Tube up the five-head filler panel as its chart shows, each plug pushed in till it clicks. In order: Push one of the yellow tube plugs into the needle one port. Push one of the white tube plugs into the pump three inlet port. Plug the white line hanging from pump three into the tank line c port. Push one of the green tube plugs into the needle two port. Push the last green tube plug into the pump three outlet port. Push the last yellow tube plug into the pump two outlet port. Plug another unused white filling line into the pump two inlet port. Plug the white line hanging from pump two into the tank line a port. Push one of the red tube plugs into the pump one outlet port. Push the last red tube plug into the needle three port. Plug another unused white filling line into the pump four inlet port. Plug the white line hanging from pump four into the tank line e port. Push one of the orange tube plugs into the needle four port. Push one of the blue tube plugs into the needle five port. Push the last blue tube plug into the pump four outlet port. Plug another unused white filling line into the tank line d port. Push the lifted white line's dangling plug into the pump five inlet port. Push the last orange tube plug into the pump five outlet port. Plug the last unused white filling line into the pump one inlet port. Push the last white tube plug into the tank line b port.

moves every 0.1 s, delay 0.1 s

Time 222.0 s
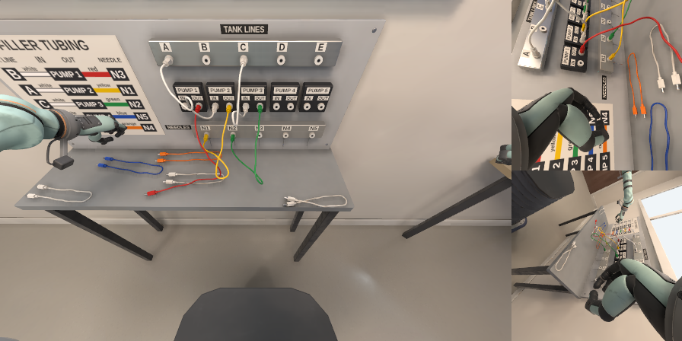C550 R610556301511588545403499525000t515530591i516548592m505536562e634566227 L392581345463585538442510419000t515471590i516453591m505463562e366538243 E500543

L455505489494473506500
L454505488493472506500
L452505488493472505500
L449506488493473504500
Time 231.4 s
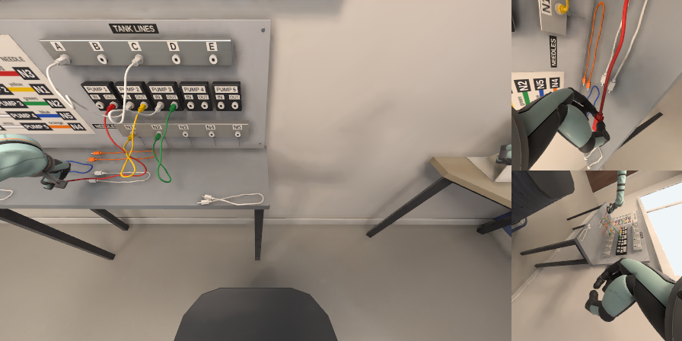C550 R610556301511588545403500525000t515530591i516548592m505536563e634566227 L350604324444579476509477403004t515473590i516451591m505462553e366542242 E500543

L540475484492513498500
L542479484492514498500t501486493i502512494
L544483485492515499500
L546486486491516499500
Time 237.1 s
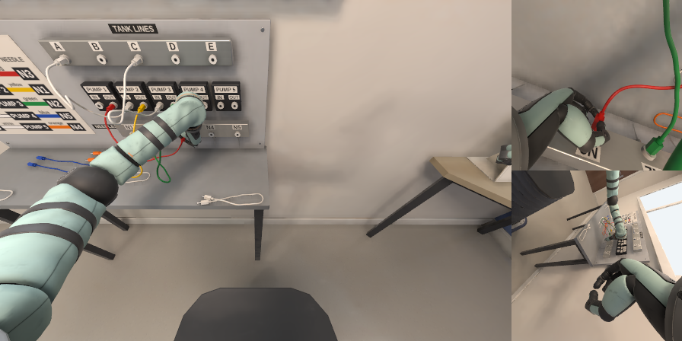C550 R609556301511588545403499525000t515530591i516548592m505536562e633566227 L430604375421542545451413495004t515473591i515451592m505462553e413574298 E500543

Lt501486493i503512493
Lt501488494i501511494
Lt501487493
Lt502486493i502512493
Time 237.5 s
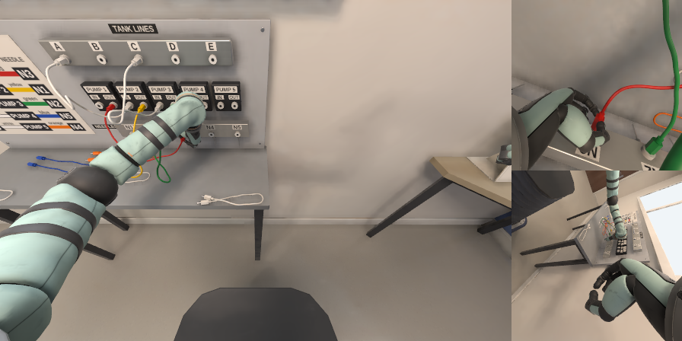C550 R609556301511588545403499525000t515530591i516548592m505536563e634566227 L430604375421542545451413495004t515473591i517451592m505462553e413574298 E500543

Lt501490495i500509495
L499499500t501491496i500507496
L499498503t501488494i502511494
L499498504t501486492i502513492
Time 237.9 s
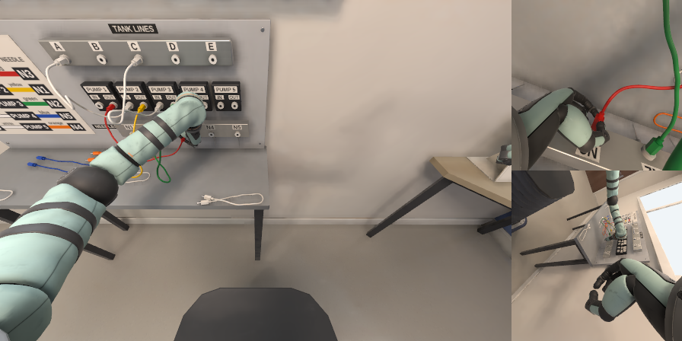C550 R609556301511588545403499525000t515530591i516548592m505536563e633566227 L430604375421542545451413495004t515473591i516451592m505462553e413574298 E500543

L499498505t501484491i503515491
L499499505t502482490i504516489
L498499504t501481488i504518487
L498498504
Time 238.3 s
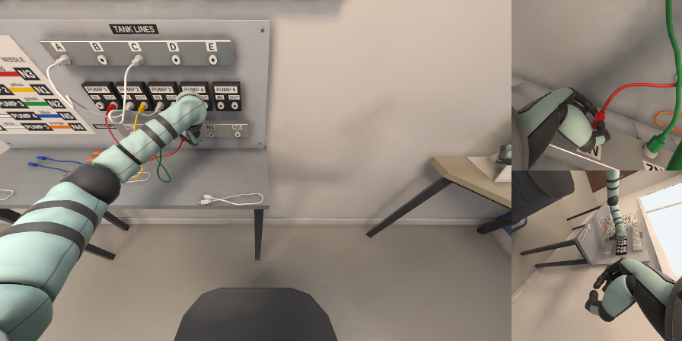C550 R609556301511588545403499525000t515530591i516548592m505536563e634566227 L430604377421542545451413495004t517473590i515450592m505462553e415573299 E500543

L498498504t500481489
L498499504
L499499505
hold
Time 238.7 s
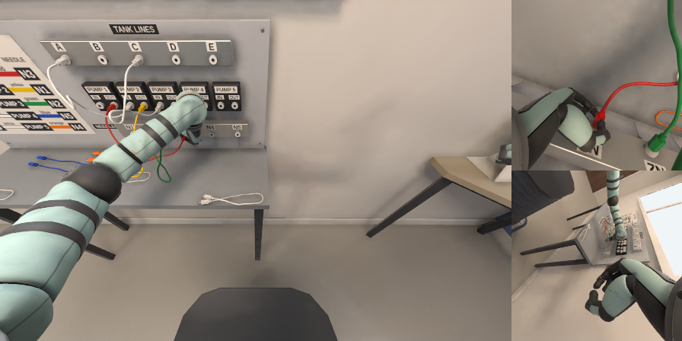C550 R609556301511588545403499525000t515530591i516548592m505536563e633566227 L430604378421542545451413496004t517473590i515450592m505462553e415573300 E500543

L499498502500500499500
L499498502
L498498502
hold
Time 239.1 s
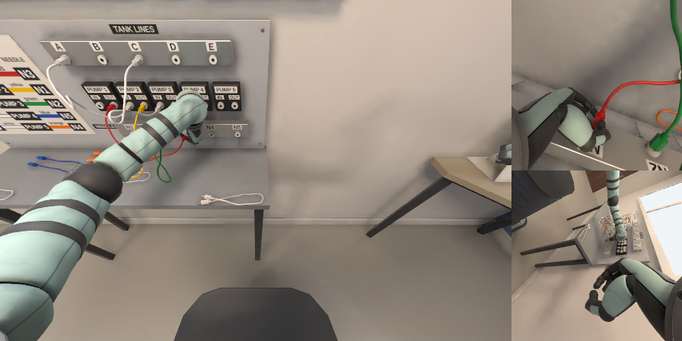C550 R609556301511588545403499525000t515530591i516548592m505536563e634566227 L430604378422543545450413496004t517473590i515450592m505462553e416573300 E500543

hold
L498498500t499483490i504517488
L498498498t498486493i503514491
Lt498488494i502512492
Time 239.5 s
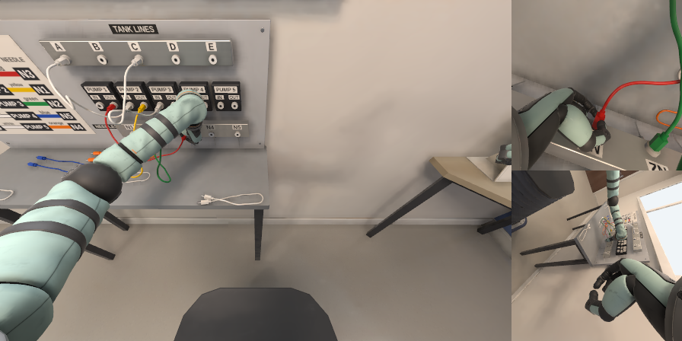C550 R609556301511588545403499525000t515530591i516548592m505536563e633566227 L430604378422543545450413496004t516473590i515450592m505462553e415573299 E500543

L499499498t499492496i502509495
Lt500497499i499504498
L499499499t501501500i496499500
L499499500t501501500i498498500
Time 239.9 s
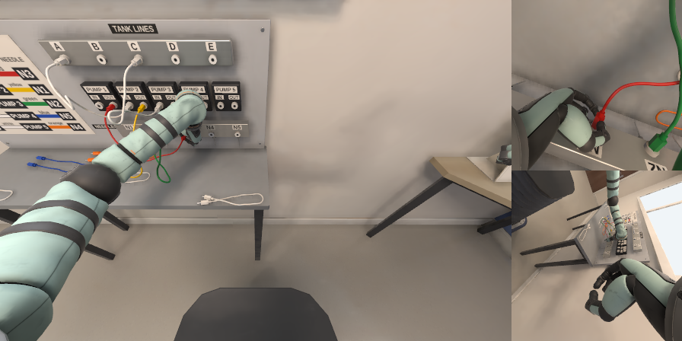C550 R609556301511588545403499525000t515530591i516548592m505536563e634566227 L430604378422543545450413496004t516473590i516450592m505462553e415573299 E500543

Lt500502500i499497500
Lt500503500i499497500
Lt500506501i499494500m500500501
Lt499505500m500501505
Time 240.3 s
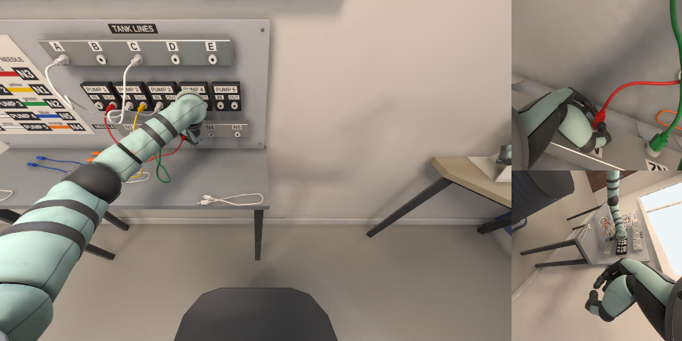C550 R609556301511588545403499525000t515530591i516548592m505536563e633566226 L430604378422543545450413496010t516477591i515446592m505462553e415573299 E500543

Lt498501500
L500498497m500500505
L504495490m500500505
L509493481t500497500i500503500m500500505
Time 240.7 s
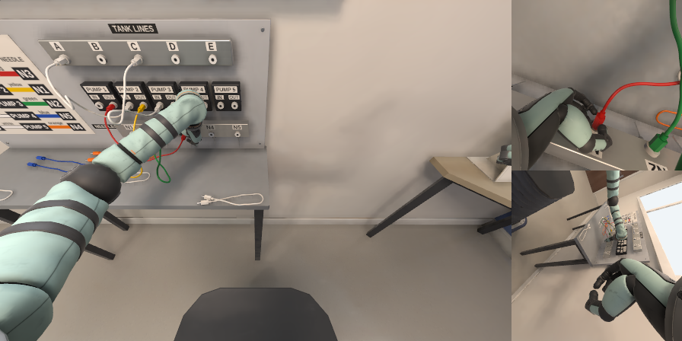C550 R609556301511588545403499525000t515530591i516548592m505536563e633566226 L431603376422543545450413496013t515478591i514443592m505463559e414573298 E500543

L514491470500499499500t500495500i500505500
L515489459500499497500i500505500
L510492450500498493500i501505500
L504495445500497489500i501505500
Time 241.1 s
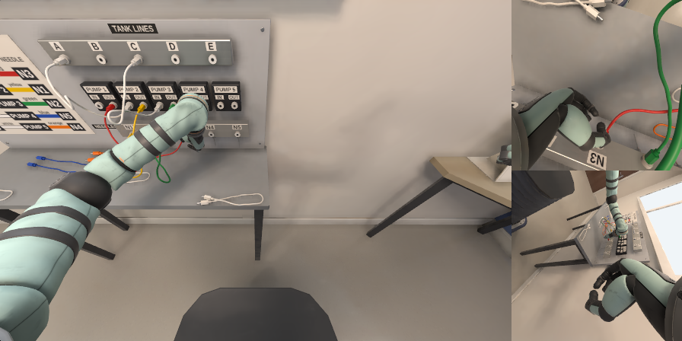C550 R609556301511588545403499525000t515530591i516548592m505536563e633566226 L437600359424547545445416495006t515474591i515448592m505463562e406576294 E500543

L500497443500496487500t500499500
L498498442500496485500t500498500
L493494444500496484500t500497500e462500469
L486488446500495483500t500500499i500501499e461497463
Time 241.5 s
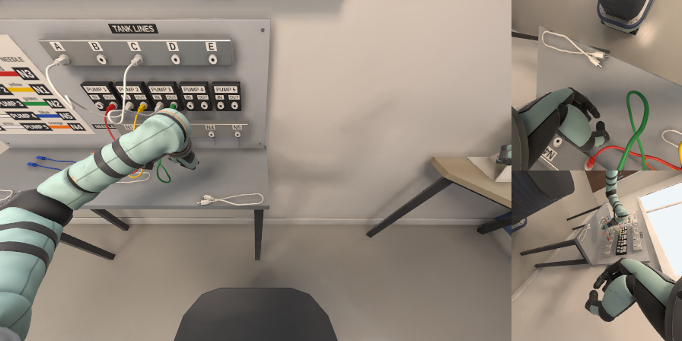C550 R610556301511588545403499525000t515530591i516548592m505536562e634566227 L437599335434561544429430490002t515472591i516452592m505463562e390577282 E500543

L476481453500495481500t500498498i500503498m500500499
L468474460501495481500t500500499i500500499m500501500
L462469468501496481500t500498501i500499501e464488443
L459465474501496481500t500499501m500500501e472493442
